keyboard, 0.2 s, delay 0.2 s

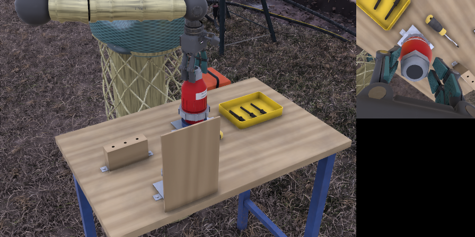R 42 690 1352, 1 100 1, -56 1 -83, 68. Base. Camera 913, -1 54 84, 100 2 0

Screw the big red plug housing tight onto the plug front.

> r1 q22
